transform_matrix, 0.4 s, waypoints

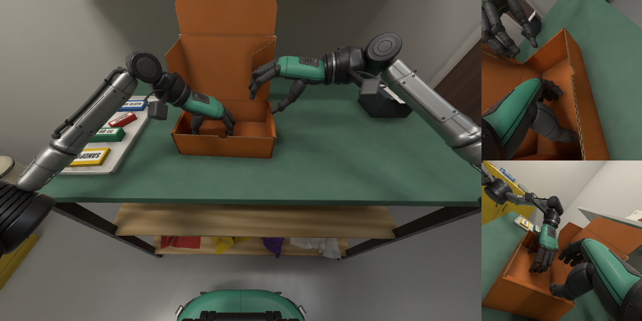R 580 -59 936, 15 54 -83, 15 82 56, 50, tips 15 14 125, 21 80 126, 4 79 126, -12 80 122, -27 81 110. L 565 78 837, 10 1 -100, -24 97 -1, 75, tips 14 -1 125, 20 -93 126, 4 -89 125, -13 -95 121, -27 -95 107. Base. Head 0 33. Camera 212 0 1147, 64 0 -77, 0 -100 0
right matrix: -0.978 0.148 0.146 0.580 0.204 0.817 0.539 -0.059 -0.040 0.557 -0.830 0.936; gripper: 0.050; thumb: 0.015 0.014 0.125; index: 0.021 0.080 0.126; middle: 0.004 0.079 0.126; ring: -0.012 0.080 0.122; little: -0.027 0.081 0.110
left matrix: -0.965 -0.243 0.095 0.565 -0.243 0.970 0.014 0.078 -0.096 -0.010 -0.995 0.837; gripper: 0.075; thumb: 0.014 -0.001 0.125; index: 0.020 -0.093 0.126; middle: 0.004 -0.089 0.125; ring: -0.013 -0.095 0.121; little: -0.027 -0.095 0.107
base: 0.000 0.000 0.000
head: 0.000 0.574

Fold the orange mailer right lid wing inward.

right matrix: -0.977 0.164 0.139 0.589 0.213 0.828 0.519 -0.115 -0.030 0.536 -0.843 0.936; little: -0.028 0.084 0.109
left matrix: -0.967 -0.240 0.088 0.567 -0.241 0.971 0.002 0.078 -0.086 -0.019 -0.996 0.824; gripper: 0.061; thumb: 0.015 -0.008 0.125; index: 0.021 -0.090 0.126; middle: 0.004 -0.092 0.125; little: -0.028 -0.096 0.107
base: 0.000 0.000 -0.001
